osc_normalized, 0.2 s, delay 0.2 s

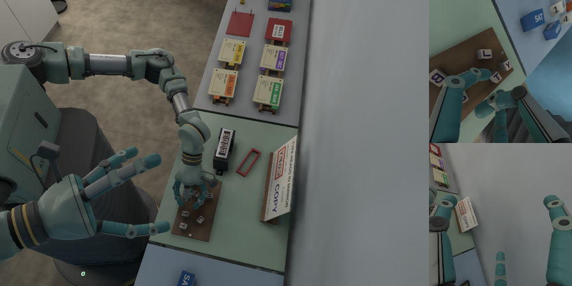R 430 -220 528, 88 43 -20, 47 -82 32, 142, tips 0 -82 147, 71 41 147, -71 41 147. L 459 -105 66, -15 -63 -76, -17 -74 65, 38, tips 0 -28 102, 23 -13 147, -23 -13 146. Camera 526 -412 959, 3 51 -86, 100 -6 0

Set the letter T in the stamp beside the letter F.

[0.000, 0.000, 0.000, 0.000, 0.000, 0.000, -1.00, 0.000, 0.000, 0.000, 0.000, 0.000, 0.000, 0.000, 0.000, 0.000, -0.025, -0.037, -0.053, 0.000, 0.000, 0.000, 0.46, 0.000, 0.000, 0.000, 0.000, 0.000, 0.000, 0.000, 0.000, 0.000]
